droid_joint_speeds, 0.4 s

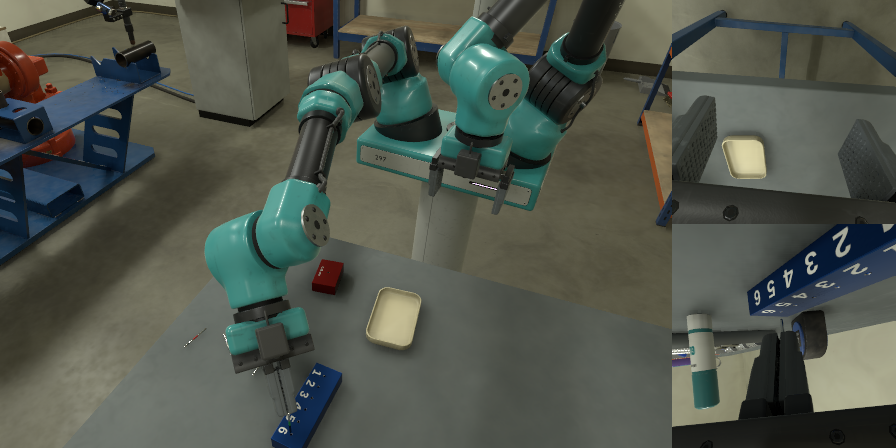R joints -16 79 26 13 41 -46, 929 57 61, 49 56 -67, -76 65 0, 1. L joints -21 25 121 -28 44 43, 511 142 138, 0 0 -100, 0 100 0, 94. Camera 1166 261 574, -69 -38 -62, -48 88 0

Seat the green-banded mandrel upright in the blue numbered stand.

[0.00, 0.01, 0.01, 0.01, -0.02, -0.01, 1.00, 0.00, 0.00, 0.00, 0.00, 0.00, 0.00, 0.00]
